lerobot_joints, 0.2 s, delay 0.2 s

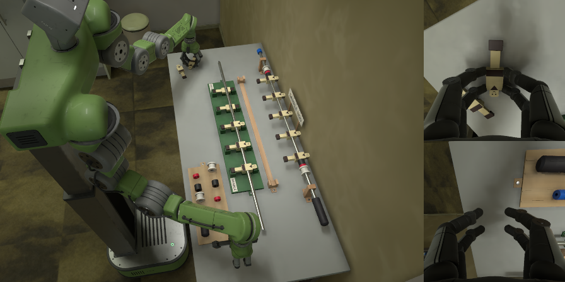R joints 32 -14 59 64 124 141 3, 425 -413 102, -1 -1 -100, 0 100 -1, 37, tips 19 -27 146, 18 26 146, -18 27 146, -18 -27 146. L joints 57 38 22 21 151 97 -110, 392 665 15, 0 -1 -100, 92 -40 0, 24, tips 19 20 145, 18 -20 145, -18 -20 145, -18 20 145. Torso joints 804. Base. Camera 297 -705 1231, 8 56 -82, 99 -16 -1
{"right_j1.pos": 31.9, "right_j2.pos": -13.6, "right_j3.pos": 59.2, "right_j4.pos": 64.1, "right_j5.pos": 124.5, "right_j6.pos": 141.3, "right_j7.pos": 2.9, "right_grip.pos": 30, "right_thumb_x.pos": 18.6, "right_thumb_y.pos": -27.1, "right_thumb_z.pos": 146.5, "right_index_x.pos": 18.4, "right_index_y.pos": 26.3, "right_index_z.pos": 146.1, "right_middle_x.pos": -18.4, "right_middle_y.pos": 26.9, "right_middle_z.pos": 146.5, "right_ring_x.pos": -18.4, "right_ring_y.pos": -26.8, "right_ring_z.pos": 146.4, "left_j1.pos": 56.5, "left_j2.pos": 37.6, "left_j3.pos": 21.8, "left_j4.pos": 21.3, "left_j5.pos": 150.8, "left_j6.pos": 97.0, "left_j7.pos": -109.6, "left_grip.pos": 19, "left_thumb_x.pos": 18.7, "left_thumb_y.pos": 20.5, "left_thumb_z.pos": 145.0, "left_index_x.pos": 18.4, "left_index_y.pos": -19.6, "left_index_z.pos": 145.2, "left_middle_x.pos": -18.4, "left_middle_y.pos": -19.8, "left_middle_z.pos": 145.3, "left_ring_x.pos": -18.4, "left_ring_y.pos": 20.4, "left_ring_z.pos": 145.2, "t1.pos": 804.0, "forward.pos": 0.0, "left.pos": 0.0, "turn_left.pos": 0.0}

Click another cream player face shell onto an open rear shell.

{"right_j1.pos": 31.9, "right_j2.pos": -12.9, "right_j3.pos": 57.4, "right_j4.pos": 65.1, "right_j5.pos": 124.5, "right_j6.pos": 141.4, "right_j7.pos": 2.9, "right_grip.pos": 30, "right_thumb_x.pos": 18.6, "right_thumb_y.pos": -27.2, "right_thumb_z.pos": 146.5, "right_index_x.pos": 18.4, "right_index_y.pos": 26.7, "right_index_z.pos": 146.2, "right_middle_x.pos": -18.4, "right_middle_y.pos": 26.4, "right_middle_z.pos": 145.8, "right_ring_x.pos": -18.4, "right_ring_y.pos": -26.2, "right_ring_z.pos": 146.5, "left_j1.pos": 52.4, "left_j2.pos": 25.7, "left_j3.pos": 35.5, "left_j4.pos": 28.0, "left_j5.pos": 145.5, "left_j6.pos": 108.5, "left_j7.pos": -93.8, "left_grip.pos": 7, "left_thumb_x.pos": 18.6, "left_thumb_y.pos": -10.0, "left_thumb_z.pos": 128.9, "left_index_x.pos": 18.4, "left_index_y.pos": 22.9, "left_index_z.pos": 118.0, "left_middle_x.pos": -18.4, "left_middle_y.pos": 23.8, "left_middle_z.pos": 117.9, "left_ring_x.pos": -18.4, "left_ring_y.pos": -23.4, "left_ring_z.pos": 117.7, "t1.pos": 807.0, "forward.pos": 0.0, "left.pos": 0.0, "turn_left.pos": 0.0}
